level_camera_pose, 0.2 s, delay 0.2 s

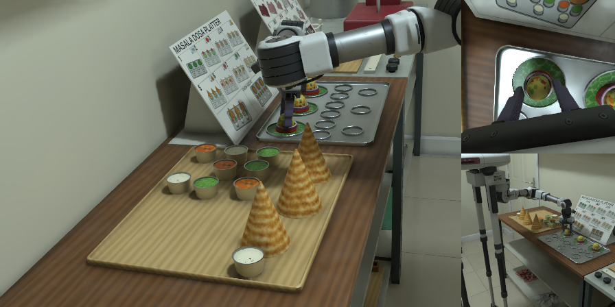R 90 592 1520, -12 99 0, -7 -1 100, 53. Base. Camera 631, -4 41 91, 100 10 0
R523648630488599500493499600053 B500500500

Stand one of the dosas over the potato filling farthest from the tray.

R523644630488599500493499600054
